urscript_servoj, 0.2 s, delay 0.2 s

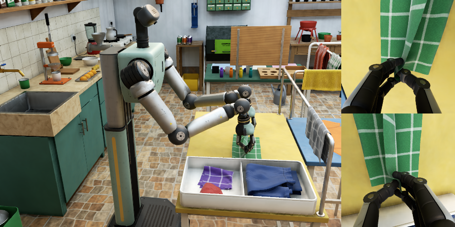R joints 30 4 -31 88 44 -110 -14, 602 -117 61, 15 0 -99, 99 1 15, 0, tips 0 -8 145, 23 -3 145, 0 8 149, -23 -4 145. L joints 29 1 -25 86 33 -107 -8, 618 121 57, 15 0 -99, -99 -1 -15, 0, tips 0 4 145, 23 2 145, 0 -12 150, -23 3 145. Torso joints 754. Base. Camera 523 -1644 869, -19 91 -37, 98 19 -4
servoj([0.5184, 0.0656, -0.5471, 1.5396, 0.7753, -1.9190, -0.2509]) # right
rq_move(255) # right
set_thumb([0.000, -0.008, 0.145]) # right
set_index([0.023, -0.003, 0.145]) # right
set_middle([0.000, 0.008, 0.149]) # right
set_ring([-0.023, -0.004, 0.145]) # right
servoj([0.5128, 0.0134, -0.4432, 1.4934, 0.5788, -1.8661, -0.1382]) # left
rq_move(255) # left
set_thumb([0.000, 0.004, 0.145]) # left
set_index([0.023, 0.002, 0.145]) # left
set_middle([0.000, -0.012, 0.150]) # left
set_ring([-0.023, 0.003, 0.145]) # left
set_torso([0.754])
set_base([0.000, 0.000, 0.0000])

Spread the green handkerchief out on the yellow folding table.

servoj([0.5866, -0.0137, -0.4678, 1.3334, 0.7352, -1.8891, -0.2943]) # right
set_thumb([0.000, 0.001, 0.140]) # right
set_middle([0.000, -0.004, 0.144]) # right
servoj([0.6024, -0.0569, -0.3643, 1.2696, 0.5400, -1.8351, -0.1751]) # left
set_thumb([0.000, -0.005, 0.141]) # left
set_middle([0.000, 0.002, 0.145]) # left
set_ring([-0.023, 0.004, 0.145]) # left
set_base([0.000, 0.000, -0.0002])
